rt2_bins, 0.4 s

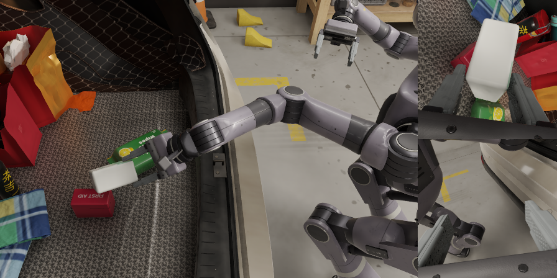R 380 -43 230, -37 85 -37, 91 41 6, 94. L 516 649 191, 60 59 -55, 77 -22 60, 56. Camera 23 921 886, 46 -50 -74, -73 -68 0

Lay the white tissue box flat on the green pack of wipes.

0 128 128 128 128 128 128 0 136 126 162 129 173 104 136
